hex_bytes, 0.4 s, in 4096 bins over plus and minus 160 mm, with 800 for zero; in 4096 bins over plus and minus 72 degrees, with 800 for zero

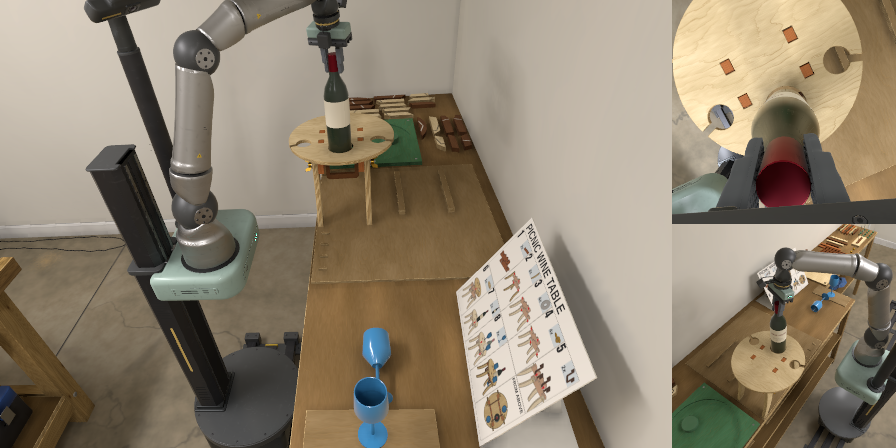R -38 423 1246, 6 99 15, 92 0 -39, 29. Base. Camera 929, -5 62 78, 100 8 0

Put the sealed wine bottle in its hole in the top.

7C67FB96C800800800FFF800800800
